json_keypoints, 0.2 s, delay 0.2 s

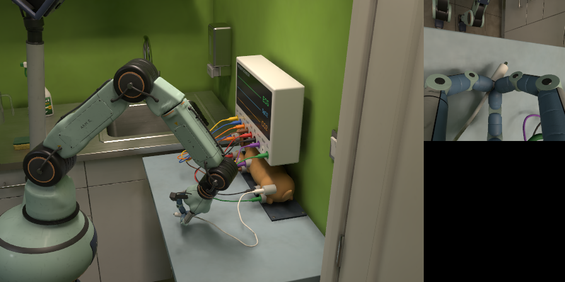R 352 -77 42, -37 47 -80, 45 84 30, 4, tips 0 -11 132, 8 5 131, -8 6 132. Camera 130 -1302 887, 23 88 -43, 97 -25 -1
{"arm": {"points": [396.0, -133.8, 137.8, 346.5, -87.0, 38.3, 357.3, -66.6, 45.4], "thumb": [0.0, -11.1, 131.7], "index": [7.7, 4.9, 130.7], "middle": [-8.1, 5.9, 132.0]}}

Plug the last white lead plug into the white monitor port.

{"arm": {"points": [401.0, -136.2, 164.9, 356.7, -80.3, 67.9, 367.8, -64.7, 73.8], "thumb": [0.0, -6.1, 129.2], "index": [3.4, 2.3, 128.2], "middle": [-2.4, 1.3, 127.5]}}
